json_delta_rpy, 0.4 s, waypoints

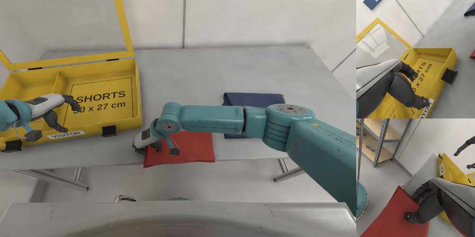R 341 107 19, 0 -7 -100, -5 100 -7, 43, tips 15 18 125, 21 76 126, 4 76 125. L 395 351 162, 8 -1 -100, -98 19 -8, 63, tips 15 -8 125, 21 -85 126, 4 -86 125. Base. Head 0 58. Camera 119 0 603, 53 0 -85, 0 -100 0

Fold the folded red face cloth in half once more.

{"right": {"position": {"x": -0.2, "y": -0.3, "z": -6.3}, "grip": 0.42, "thumb": {"thumb_x": -0.4, "thumb_y": 2.5, "thumb_z": 0.0}, "index": {"index_x": -0.1, "index_y": -2.2, "index_z": -0.1}, "middle": {"middle_x": 0.0, "middle_y": -2.0, "middle_z": 0.0}}, "left": {"position": {"x": 0.0, "y": 0.0, "z": -0.1}, "grip": 0.66, "thumb": {"thumb_x": 0.2, "thumb_y": 0.3, "thumb_z": 0.0}, "index": {"index_x": 0.0, "index_y": 0.6, "index_z": 0.0}, "middle": {"middle_x": -0.3, "middle_y": -0.4, "middle_z": 0.0}}, "base": {"forward": 0.0, "left": -0.2, "turn_left": 0.0}}
